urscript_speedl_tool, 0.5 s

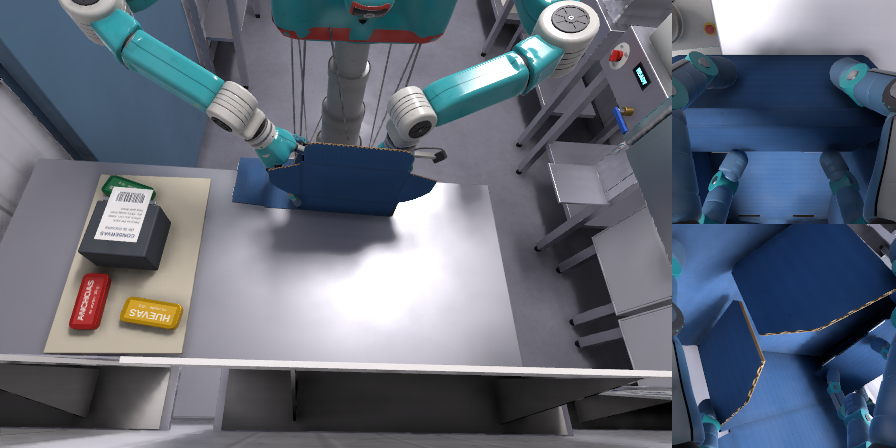R -18 692 474, 57 82 -3, 81 -57 -8, 126, tips 0 -74 123, 76 0 121, 0 73 123, -78 0 121. L 168 694 457, -1 100 0, 68 1 -74, 74, tips 0 43 123, 44 0 123, 0 -45 123, -44 0 123. Base. Camera 1649, 7 89 45, 100 -8 0

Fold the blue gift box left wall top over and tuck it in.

speedl(in_tool([0.000, 0.000, 0.000, 0.00, 0.00, 0.00]), a=5) # right
rq_move(0) # right
set_thumb([0.000, 0.000, 0.000]) # right
set_index([0.000, 0.000, 0.000]) # right
set_middle([0.000, 0.000, 0.000]) # right
set_ring([0.000, 0.000, 0.000]) # right
speedl(in_tool([0.000, 0.000, 0.000, 0.00, 0.00, 0.00]), a=5) # left
rq_move(119) # left
set_thumb([0.000, 0.000, 0.000]) # left
set_index([0.000, 0.000, 0.000]) # left
set_middle([0.000, 0.003, 0.003]) # left
set_ring([0.004, 0.000, 0.003]) # left
set_base([0.000, 0.000, 0.000])
